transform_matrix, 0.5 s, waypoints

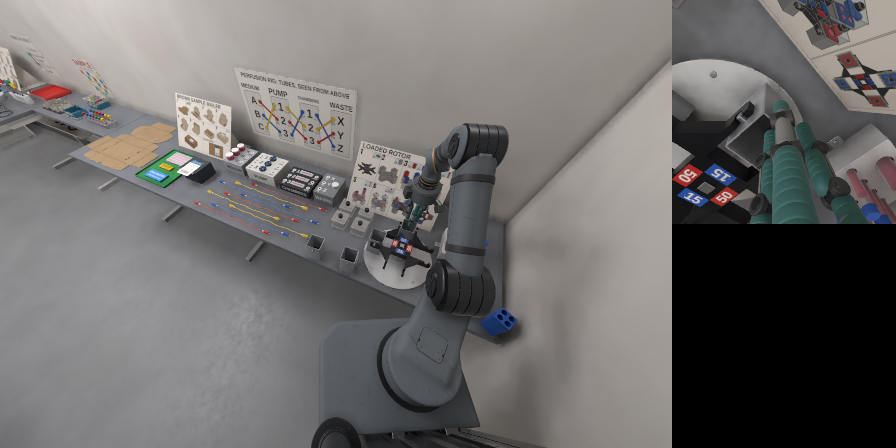R 580 -174 908, 0 1 -100, 88 -47 -1, 25. Base. Camera 15 165 1632, 61 -3 -79, -5 -100 0
matrix: 0.466 0.885 0.000 0.580 0.885 -0.466 0.011 -0.174 0.010 -0.005 -1.000 0.908; gripper: 0.025
base: 0.000 0.000 0.000

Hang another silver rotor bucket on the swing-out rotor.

matrix: 0.394 0.919 -0.008 0.570 0.919 -0.394 0.003 -0.118 0.000 -0.009 -1.000 0.961
